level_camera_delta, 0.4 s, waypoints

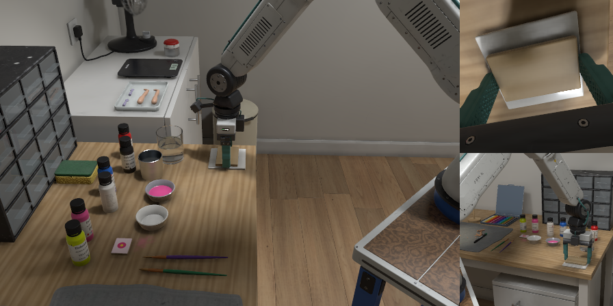R -8 636 1004, 0 100 0, 5 0 100, 89. Camera 1407, 0 53 85, 100 0 0

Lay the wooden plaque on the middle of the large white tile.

R500498500500500500516
